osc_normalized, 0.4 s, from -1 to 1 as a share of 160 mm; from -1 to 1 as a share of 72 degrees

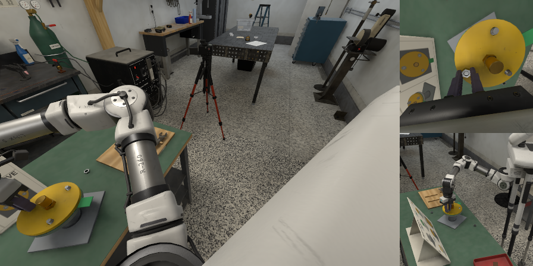R 667 255 131, 0 0 -100, -69 -72 0, 19. Base. Camera 237 -49 575, 59 -43 -68, -59 -81 0

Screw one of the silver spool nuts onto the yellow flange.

[-0.003, -0.003, -0.002, -0.002, 0.000, -0.453, 0.39, 0.000, 0.000, 0.000]
